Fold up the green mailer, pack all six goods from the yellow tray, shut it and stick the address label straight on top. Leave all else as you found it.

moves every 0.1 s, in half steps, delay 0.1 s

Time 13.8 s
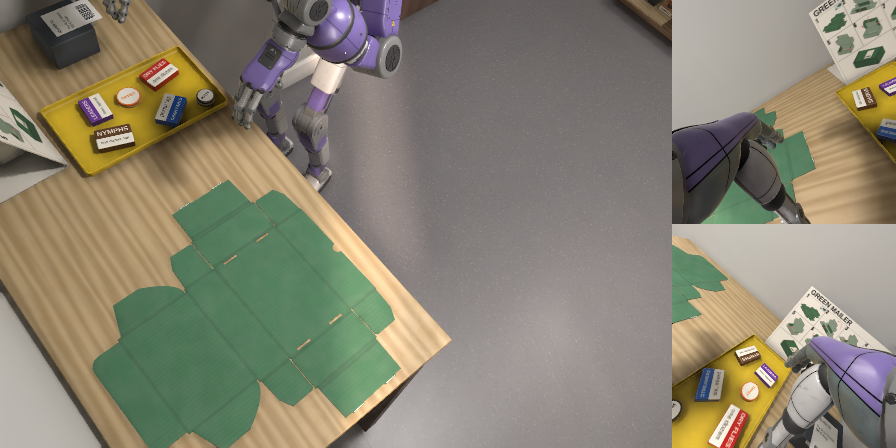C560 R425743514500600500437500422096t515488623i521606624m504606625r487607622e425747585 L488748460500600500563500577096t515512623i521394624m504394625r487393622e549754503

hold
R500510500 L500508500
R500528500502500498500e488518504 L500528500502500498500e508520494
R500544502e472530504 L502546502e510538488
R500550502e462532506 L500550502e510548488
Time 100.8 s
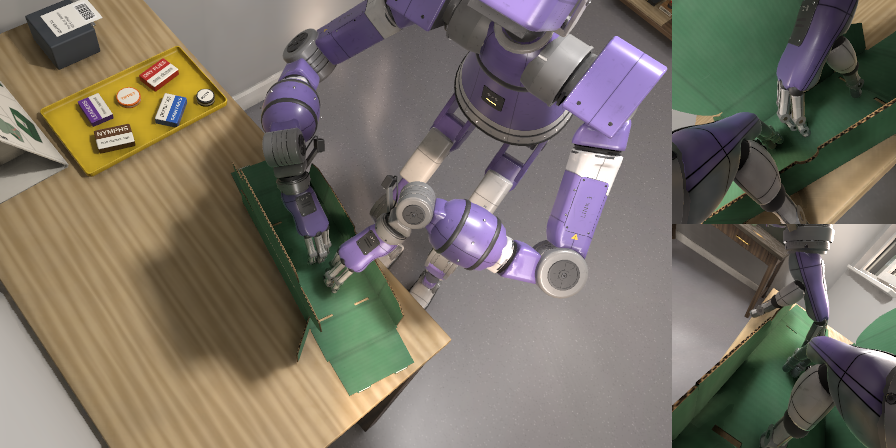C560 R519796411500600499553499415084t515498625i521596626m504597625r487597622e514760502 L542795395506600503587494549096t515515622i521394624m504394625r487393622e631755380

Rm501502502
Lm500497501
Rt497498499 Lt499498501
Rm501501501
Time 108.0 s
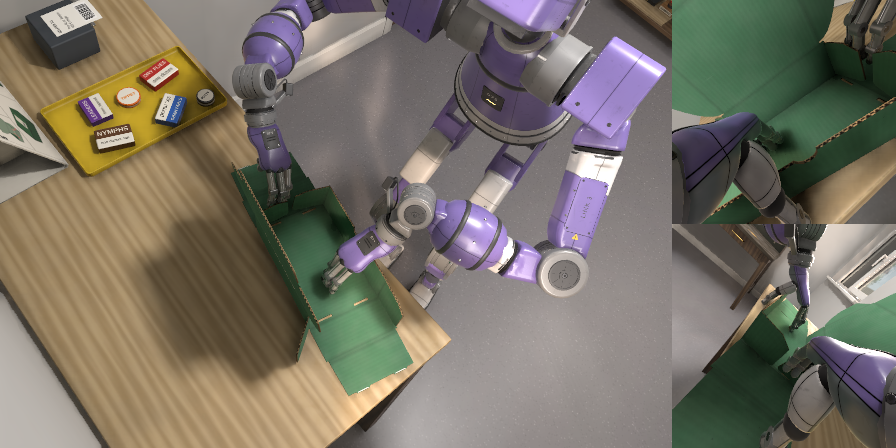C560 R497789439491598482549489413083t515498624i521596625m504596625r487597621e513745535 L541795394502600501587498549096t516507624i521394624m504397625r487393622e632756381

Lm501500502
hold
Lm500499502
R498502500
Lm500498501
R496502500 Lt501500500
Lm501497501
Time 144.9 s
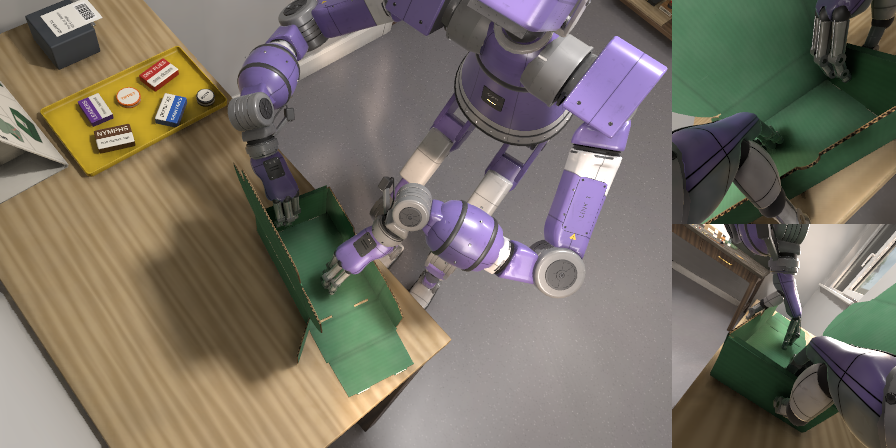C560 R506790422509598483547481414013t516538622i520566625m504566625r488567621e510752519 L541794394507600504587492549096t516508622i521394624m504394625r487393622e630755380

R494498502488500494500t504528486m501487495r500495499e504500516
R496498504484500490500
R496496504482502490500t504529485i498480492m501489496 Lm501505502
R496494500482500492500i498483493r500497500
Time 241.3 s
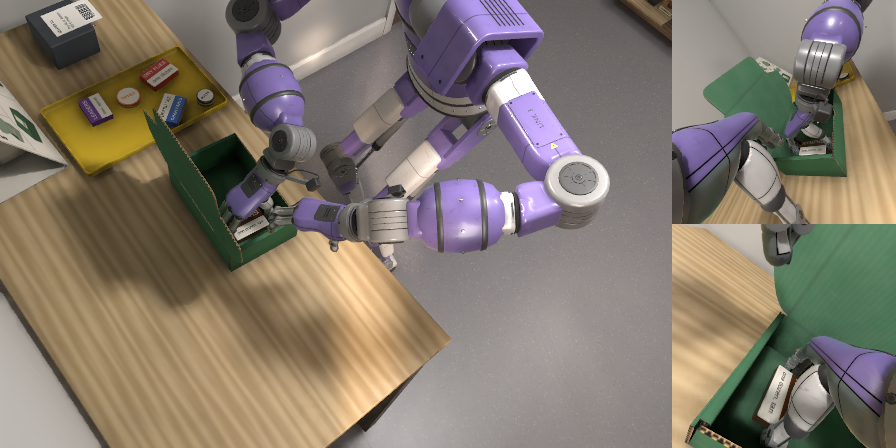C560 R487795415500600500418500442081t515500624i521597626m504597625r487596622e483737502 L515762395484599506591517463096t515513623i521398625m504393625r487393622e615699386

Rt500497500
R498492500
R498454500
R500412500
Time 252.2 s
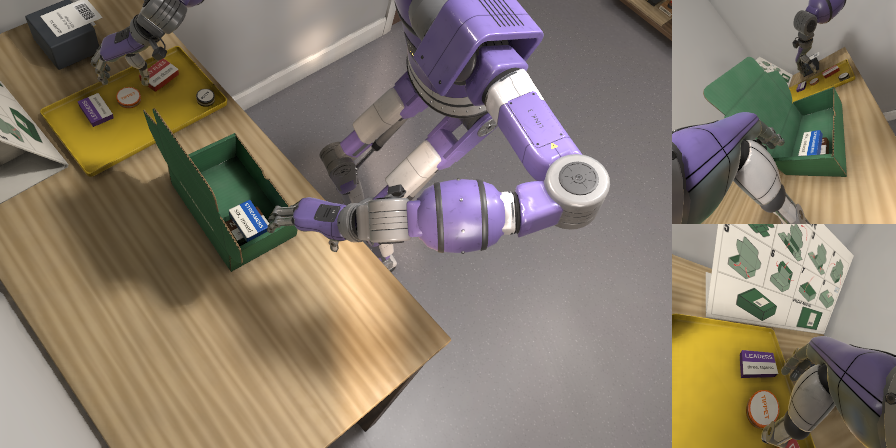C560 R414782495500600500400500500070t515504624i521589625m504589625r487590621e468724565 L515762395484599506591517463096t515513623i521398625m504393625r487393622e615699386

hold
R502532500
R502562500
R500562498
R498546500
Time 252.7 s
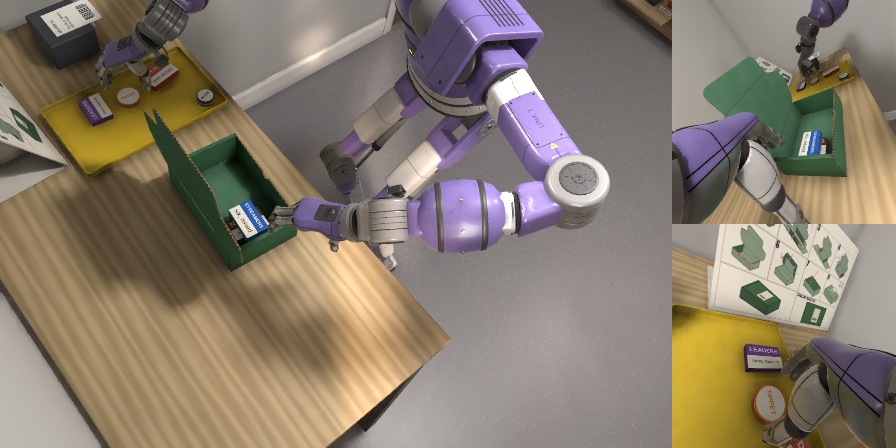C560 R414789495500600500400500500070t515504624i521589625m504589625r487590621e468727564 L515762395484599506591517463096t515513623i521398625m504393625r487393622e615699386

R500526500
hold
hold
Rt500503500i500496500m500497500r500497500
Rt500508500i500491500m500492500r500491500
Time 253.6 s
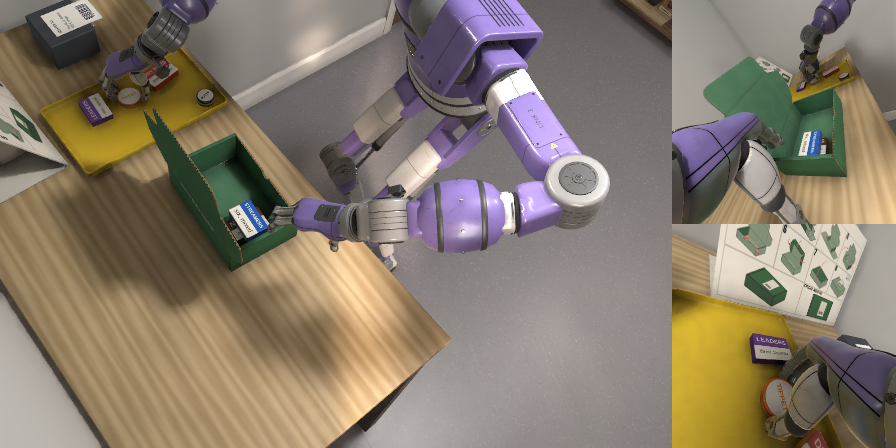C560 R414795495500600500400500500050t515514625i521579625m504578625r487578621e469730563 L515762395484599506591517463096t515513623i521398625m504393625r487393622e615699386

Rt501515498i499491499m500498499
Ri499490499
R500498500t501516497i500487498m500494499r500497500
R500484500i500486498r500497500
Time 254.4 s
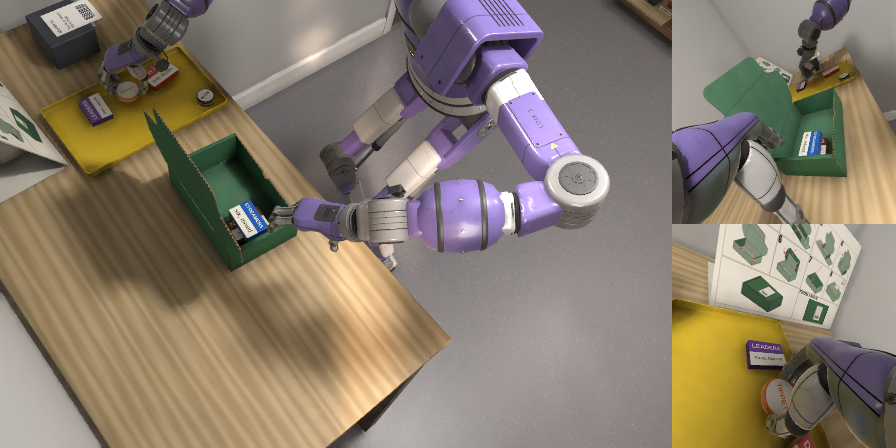C560 R414788495500600500400500500047t515516624i522578625m504578625r487572621e468727564 L515762395484599506591517463096t515513623i521398625m504393625r487393622e615699386

R500486500
hold
hold
R526474482500496500500
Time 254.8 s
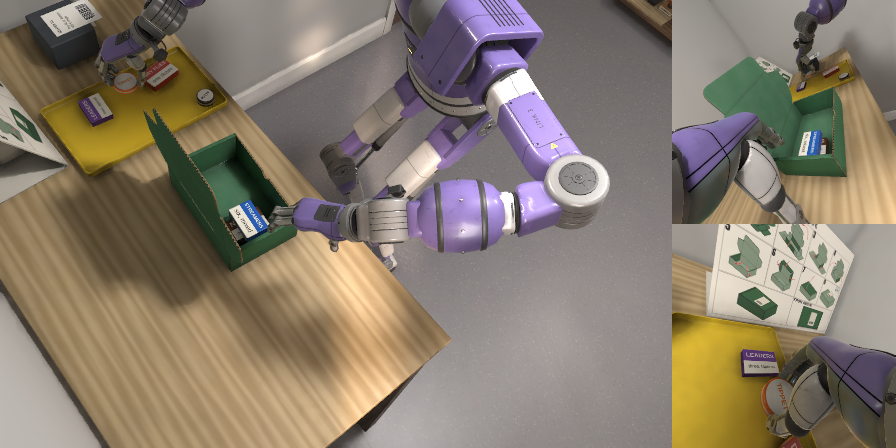C560 R414783495500600500400500500047t515516624i522578625m504578625r487572621e468725565 L515762395484599506591517463096t515513623i521398625m504393625r487393622e615699386

R554452462500492500500
R572454450500492500500
R578472446500494500500
R580480442500494500500e492502466
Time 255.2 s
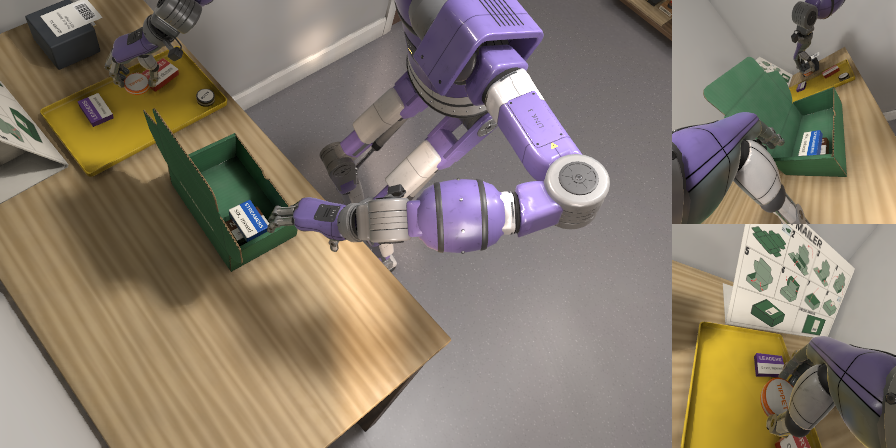C560 R424776488500600500400500495047t515516624i522578625m504578625r487572621e467723563 L515762395484599506591517463096t515513623i521398625m504393625r487393622e615699386

R586484440500494498500e490500454
R584486442502494498500
R586486438502494500500
R578486434500494500500
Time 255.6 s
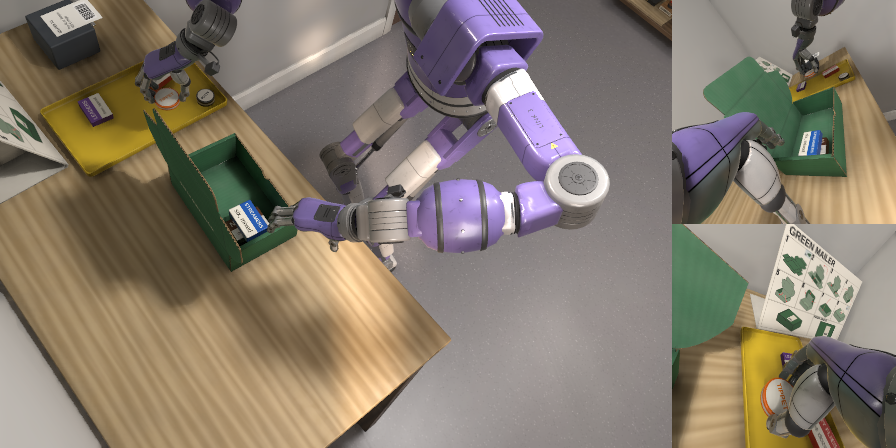C560 R442772476500600500400500491047t515516624i522578625m504578625r487572621e465724554 L515762395484599506591517463096t515513623i521398625m504393625r487393622e615699386

R572490430500492498500t503517497i499488498e500506426
R566496422500492498500e504506416
R556500418500494500500e508504412
R556502412500492500500e514504408
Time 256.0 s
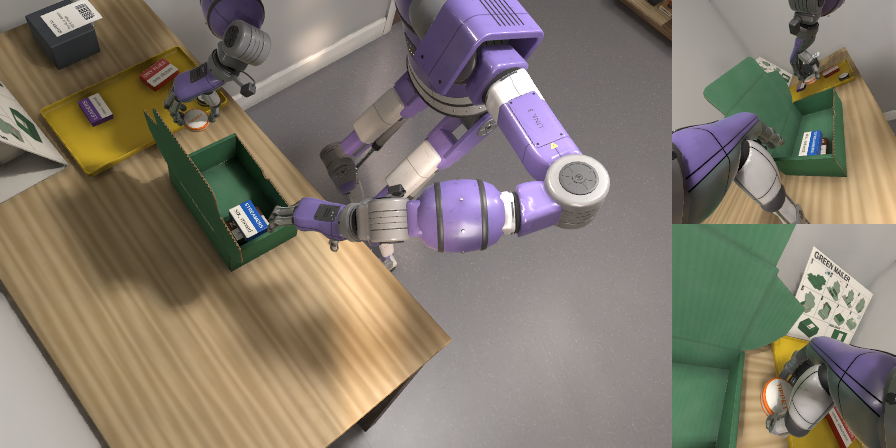C560 R458770460500600500401500486047t516516624i521578625m504578625r487572621e466726538 L515762395484599506591517463096t515513623i521398625m504393625r487393622e615699386

R554500412500492500500e522504410
R556500410500492500500e528502408
R556500412500492500500t500517497e532500414
R556500412498492500500e538498416
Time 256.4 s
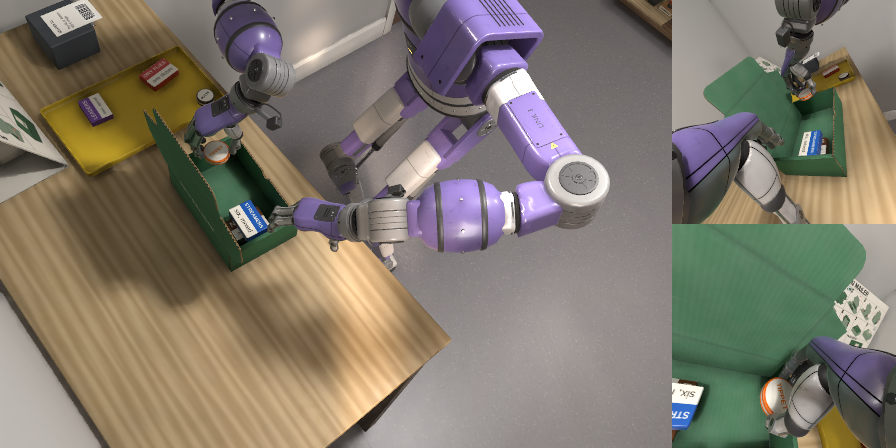C560 R470770441500600500402500480047t516516624i521578625m504578625r487572621e470727517 L515762395484599506591517463096t515513623i521398625m504393625r487393622e615699386

R554502412498492500500e542494418
R548514422498494500500e538480428
R542530434500494500500e538486440
R528546456
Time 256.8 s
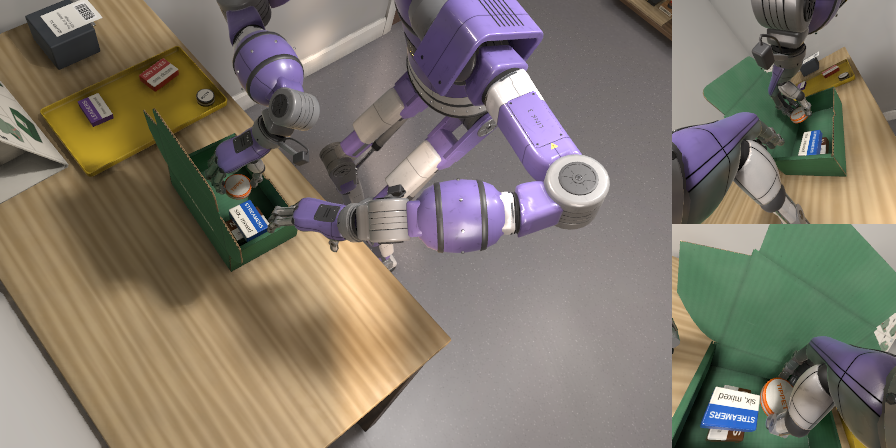C560 R482771422500600500403500475047t515516624i521578625m504578625r487572621e479725499 L515762395484599506591517463096t515513623i521398625m504393625r487393622e615699386

R516558478
R506554492e518538498
R500542498t501513499i500491499m500497500
R500524500t500504500i500497500m500499500
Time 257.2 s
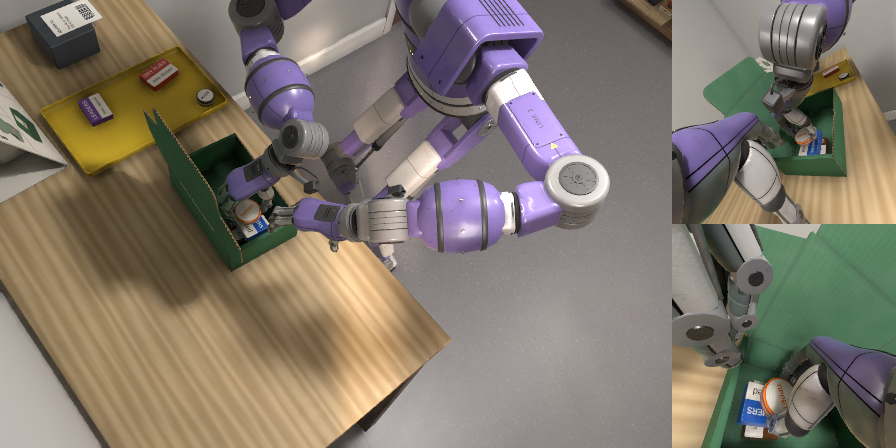C560 R486782416500600501404500474047t515516624i521578625m504578625r487572621e486729494 L515762395484599506591517463096t515513623i521398625m504393625r487393622e615699386

Rt500499500i500501500m500501500r500501500
Rt500499500i500501500m500501500r500502500
Rt500499500i500502500m500502500r500503500
Rt500498500i500502500m500503500r500503500
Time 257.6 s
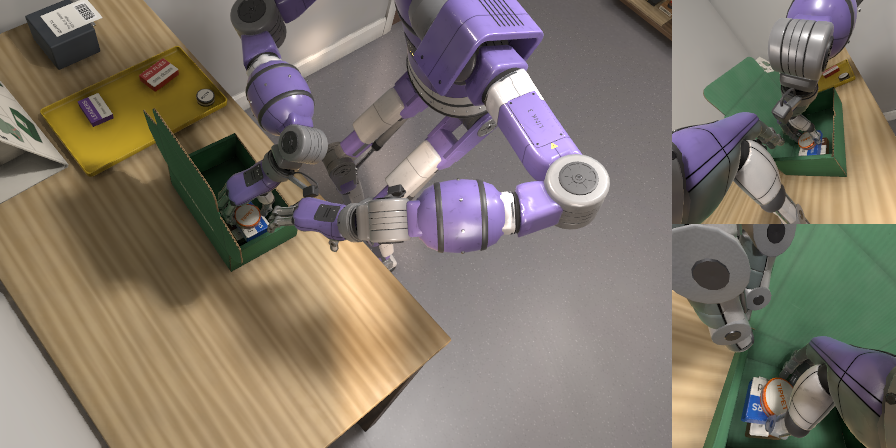C560 R487785416500600500404500473051t515514624i522580626m504579625r487573621e486731494 L515762395484599506591517463096t515513623i521398625m504393625r487393622e615699386

Rt500494500i500506500m500506500r500507500
Rt500494500m500506500r500512500
Ri499504500
hold
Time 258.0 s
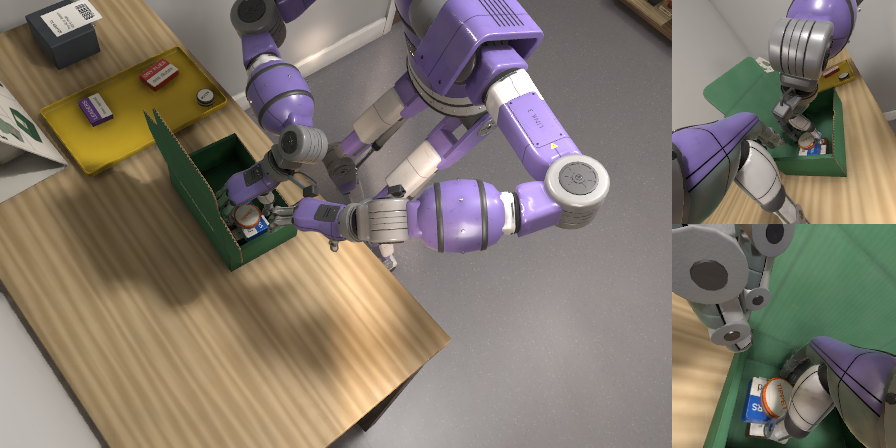C560 R487785416500600500404500473062t515508624i522585626m504585625r487583622e486731494 L515762395484599506591517463096t515513623i521398625m504393625r487393622e615699386

R500496500
R500472500
R500448500
R500436500
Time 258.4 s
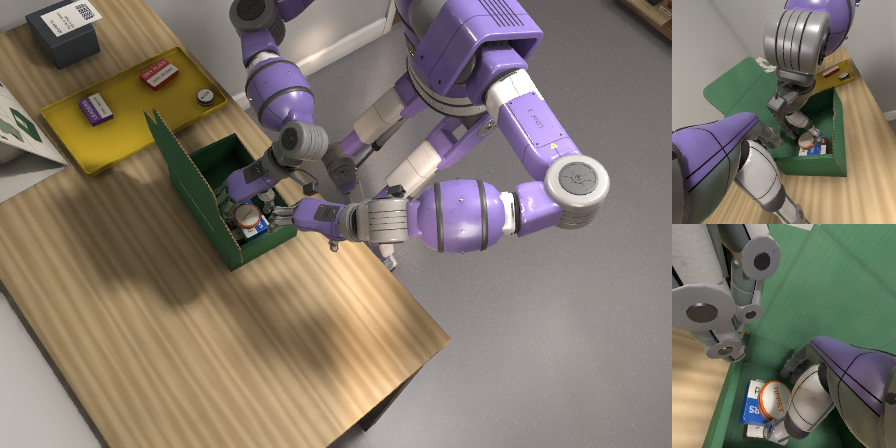C560 R486781416500600500404500474064t515508624i521586626m504586625r487587621e486730494 L515762395484599506591517463096t515513623i521398625m504393625r487393622e615699386

R496440506t500497500i500503500m500503500r500503500e482460502
R478464538500496500500t500492500i500508500m500508500r500508500e460468534
R456488572500492500500t500487500i500513500m500513500r500513500e444490574
R446498588500490500500t500488500i500511500m500512500r500512500e440500594
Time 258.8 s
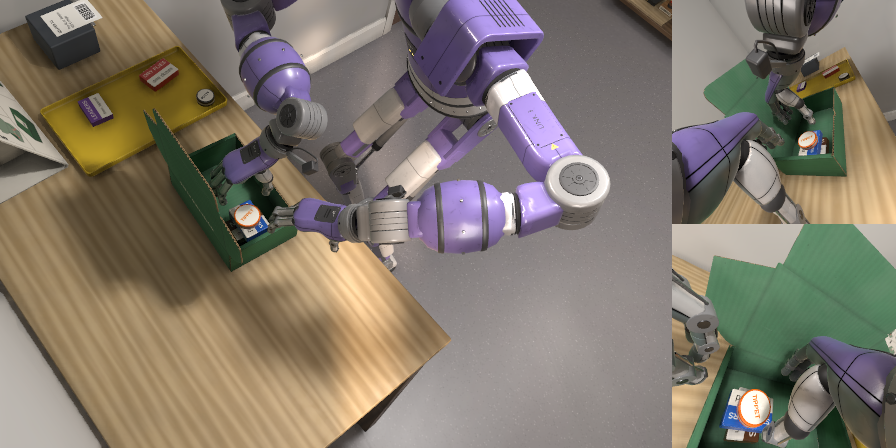C560 R483771421500600500404500472074t515503625i521592626m504591625r487592622e481723497 L515762395484598506591517463096t515513623i521398625m504393625r487393622e615699386

R446500590500490500500i500507500m500508500e446498600
R446500590502490498500e454496602
R446498590502490498500e464494604
R444498590500492500500e472492608
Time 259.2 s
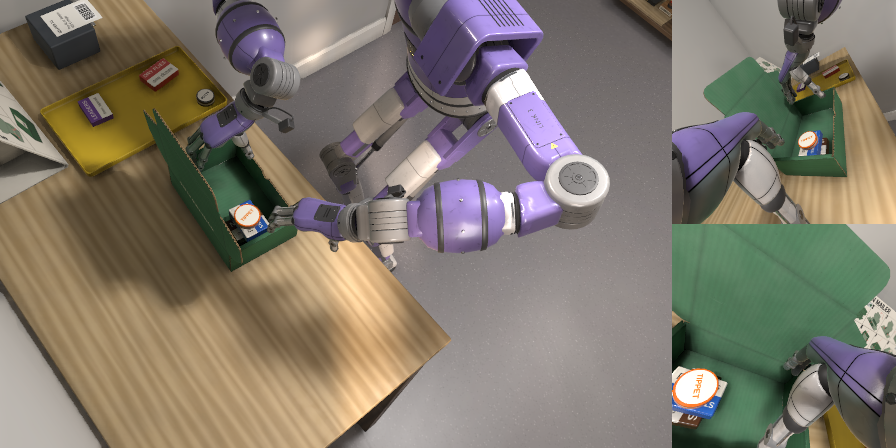C560 R471771441500600500407500464094t515493624i521601626m504601625r487602622e469723518 L515762395484598506591517463096t515513623i521398625m504393625r487393622e615699386

R446498586500492500500e480488606
R448500588502490500500e488488606
R450500586502488500500e496488608
R448504590500486500500e506486614
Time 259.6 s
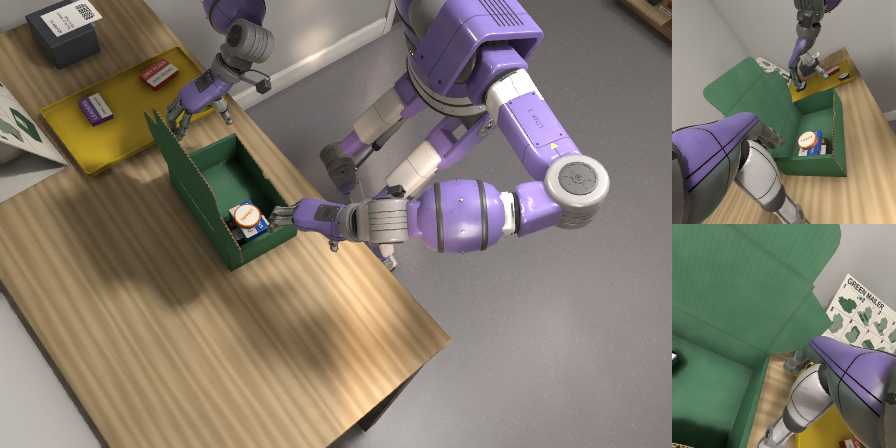C560 R459770460500600500410500457094t515493624i521601626m504601625r487602622e464721542 L515762395484598506591517463096t515513623i521398625m504393625r487393622e615699386

R448510588500482498500e516488614
R450516590500476498500e524484610
R452518588500474500500
R452518588500474500500
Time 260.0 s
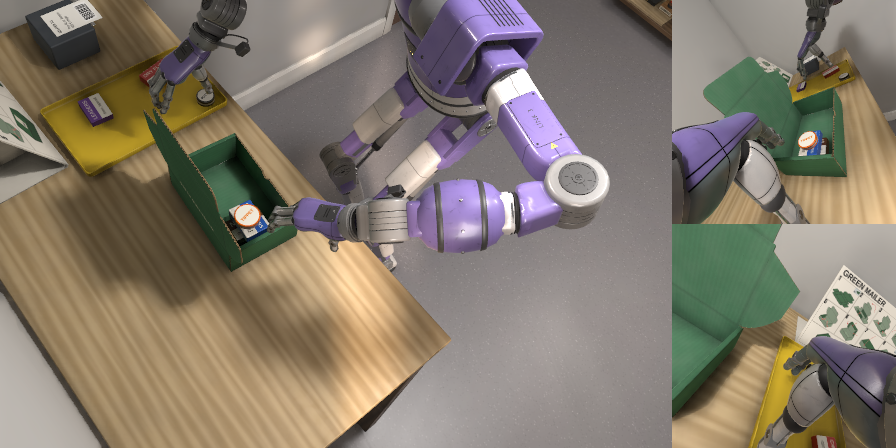C560 R448773480500600500417500444094t515493624i521601626m504601625r487602622e467718567 L515762395484598506591517463096t515513623i521398625m504393625r487393622e615699386

R452518592500474500500
R452520592500474500500
R452522588500476500500
R452528584500478500500
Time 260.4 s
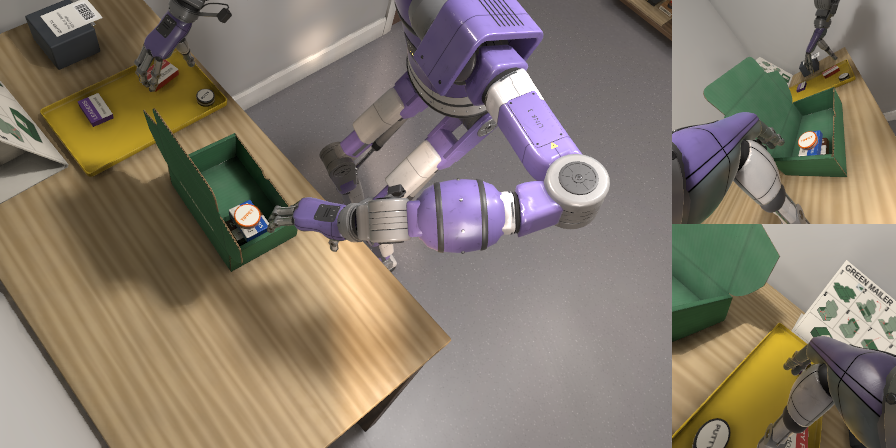C560 R437777499500600500430500428094t515493624i521601626m504601625r487602622e475715586 L515762395484598506591517463096t515513623i521398625m504393625r487393622e615699386

R458530576500484500500
R474520548500492500500e512490516
R492506516
hold
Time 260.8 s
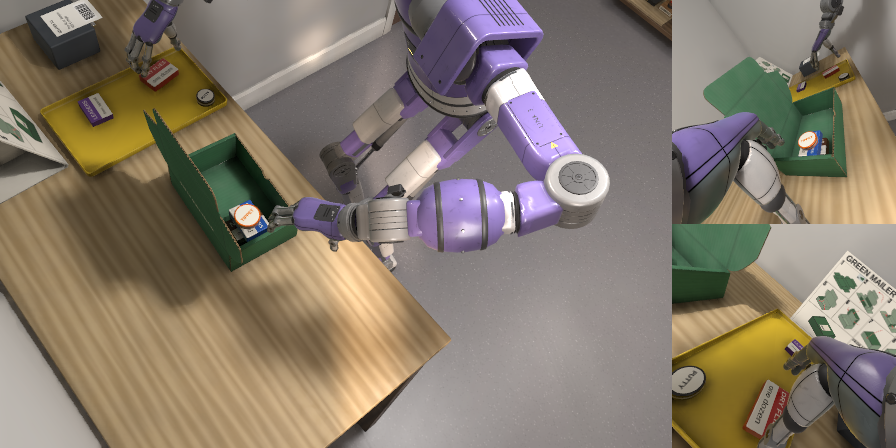C560 R430782513500600500438500422094t515493624i521601626m504601625r487602622e481712594 L515761395484599506591517463096t515513623i521398625m504393625r487393622e615699386

hold
R498532502
R496562502
R498564502
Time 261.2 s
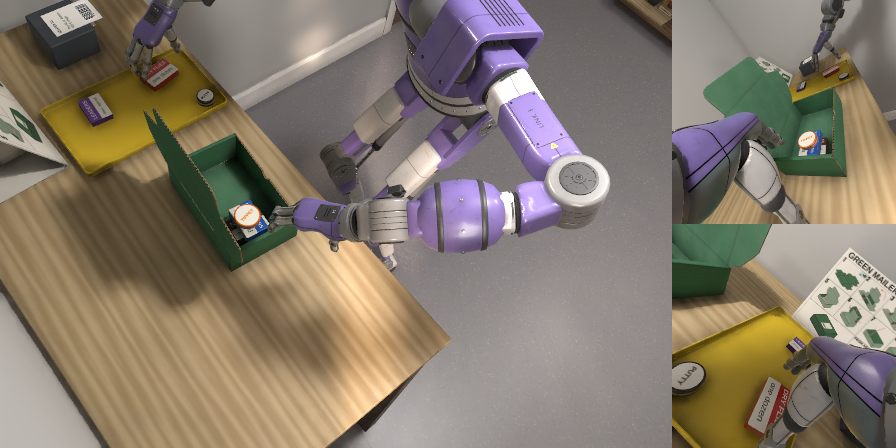C560 R430787513500600500438500422094t515493624i521601626m504601625r487602622e480713593 L515762395484599506591517463096t515513623i521398625m504393625r487393622e615699386

R500546500
R502526502
hold
hold
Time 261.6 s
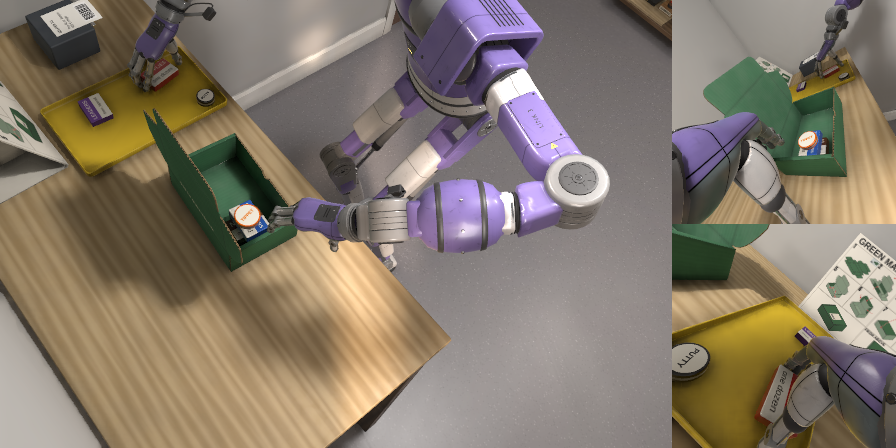C560 R430795513500600500438500422094t515493624i521601626m504601625r487602622e479717591 L515762395484599506591517463096t515513623i521398625m504393625r487393622e615699386

Rt500502500m500497500r500497500
Rt500507500i500495500m500492500r500491500
Rt500511500i500491500m500488500r500488500
Rt500510500i500491499m500489500r500490500
Rt500503500i500492499m500495500
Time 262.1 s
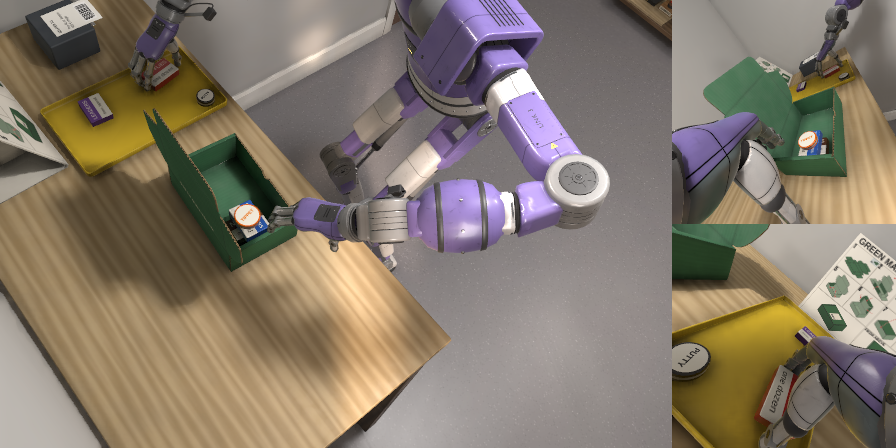C560 R430795513500600500438500422080t515499625i521595626m504594625r487594621e479717591 L515762395484599506591517463096t515513623i521398625m504393625r487393622e615699386

Rt500502500i500502500m500499500r500499500
Rt500511501i500500501m500499500r501499500
Rt500518500i500497501m500497499r501498500
R500498500t500518500i500493501m500495500
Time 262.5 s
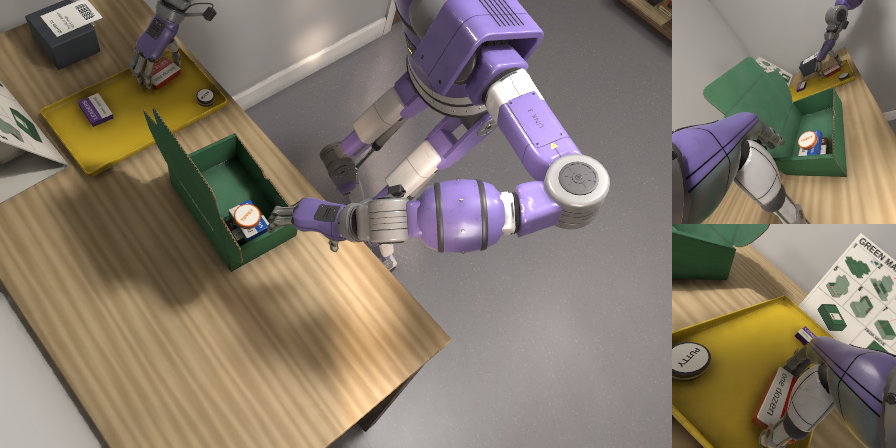C560 R430795513500600500438500422076t516501625i521593626m504591625r487590621e479717591 L515762395484599506591517463096t515513623i521398625m504393625r487393622e615699386

R500484500t499517500i500492501m500493500
R498468500i500491501m500492500
R498450500
R500438500i500492500
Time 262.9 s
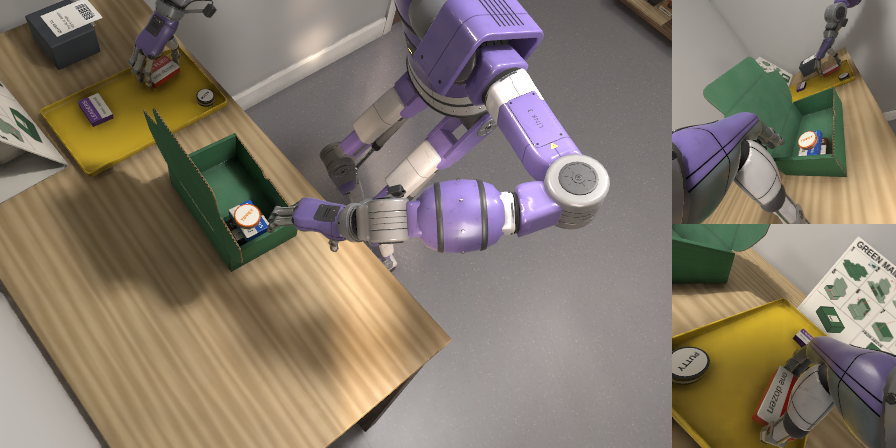C560 R430791513500600500438500422073t516503625i521592626m504591625r488591621e480716592 L515762395484599506591517463096t515513623i521398625m504393625r487393622e615699386

R502458500500498500500
hold
hold
hold
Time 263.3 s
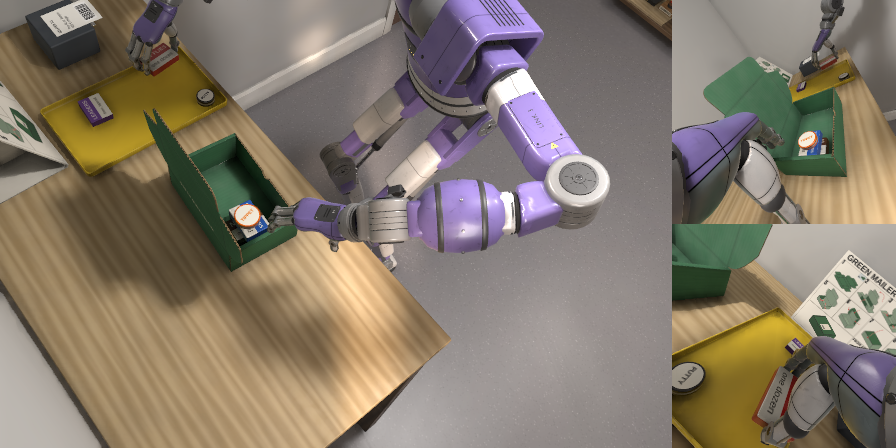C560 R430783513500600500438500421073t516503625i521591626m504591625r488591621e481713594 L515762395484599506591517463096t515513623i521398625m504393625r487393622e615699386

hold
R514474470500504500500t498517499m501493499r500497500
R530452438500508500500
R542456420500510500500e472494466
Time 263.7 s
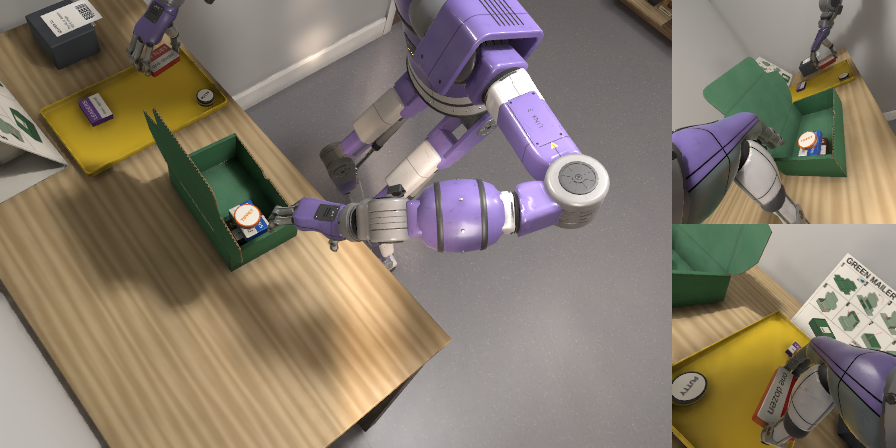C560 R432779509500600500437500422073t515503625i521591626m504591625r487591621e480713593 L515762395484599506591517463096t515513623i521398625m504393625r487393622e615699386

R546472412500510500500
R546480410500510500500
R548484408500508500500
R550486406500508500500
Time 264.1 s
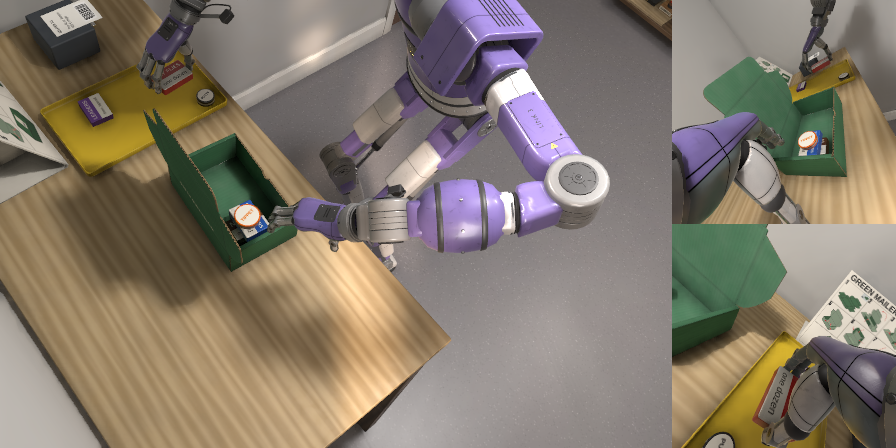C560 R442773490500600500431500428073t515503624i521591626m504591625r487591621e473714583 L515762395484599506591517463096t515513623i521398625m504393625r487393622e615699386

R550486406500508500500e464510412
R548486408500508500500e468506406
R548490408500510500500e474508402
R552496410500510500500t500518500i500494501m500494500e482512398
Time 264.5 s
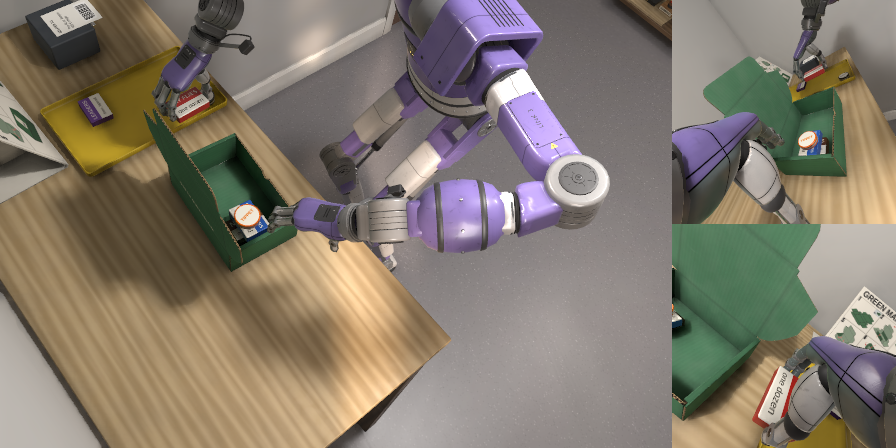C560 R453770469500600500426500432073t515503624i521591626m504591625r487591621e466716564 L515762395484599506591517463096t515513623i521398625m504393625r487393622e615699386

R554498408500510500500e490514392
R554500408500510500500e498514390
R554502410500508500500e508514388
R550514418500508502500e514516402
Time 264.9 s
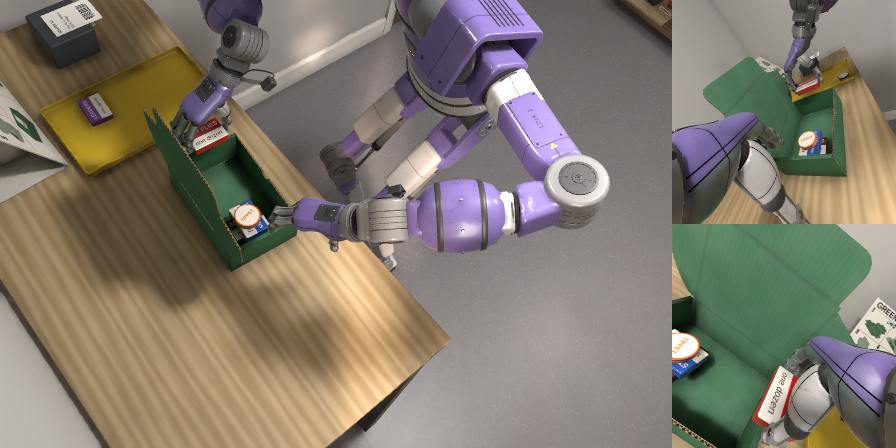C560 R465770449501600500421501438073t515503624i521592626m504591625r487591621e463719541 L515762395484599506591517463096t515513623i521398625m504393625r487393622e615699386

R544530430500508502500e520522418
R528554456e520532448
R514570476498500500500e518538476
R506578492e516542492
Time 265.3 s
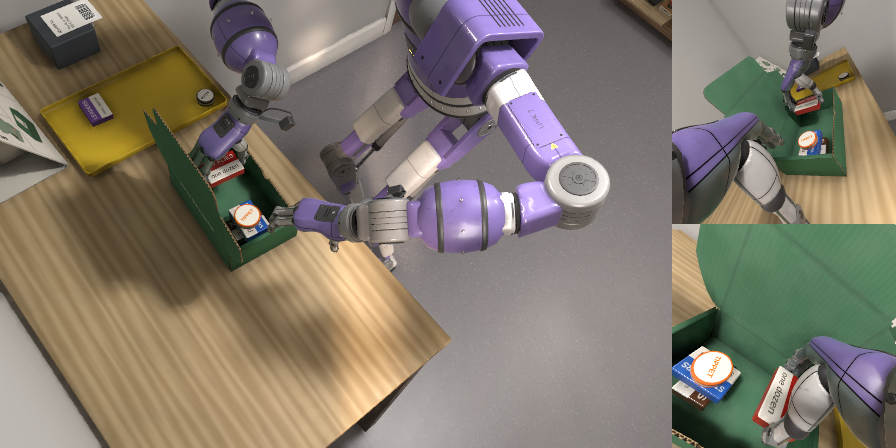C560 R473779436500600501419500442073t515503624i521592626m504591625r487591621e468724523 L515762395484599506591517463096t515513623i521398625m504393625r487393622e615699386

R502572500e514536500
R500560502e510530500
R500544500t500513500i500495500m500495499r500497500
R500524500t500504500i500498500m500498500r500499500
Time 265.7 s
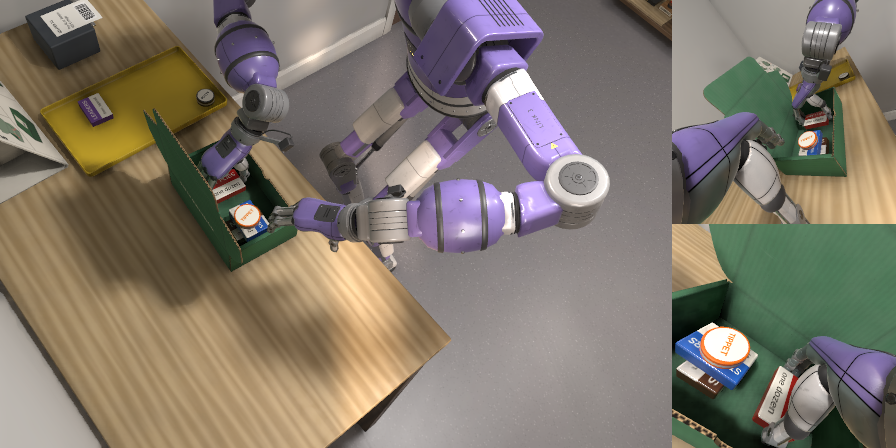C560 R473793436500600500419500442073t515503624i521592626m504591625r487591621e471732522 L515762395484599506591517463096t515513623i521398625m504393625r487393622e615699386

Rt500499500i500501500m500501500r500501500
Rt500499500i500501500r500502500
Rt500499500i500502500m500502500r500502500
Rt500498500i500503500m500503500r500503500
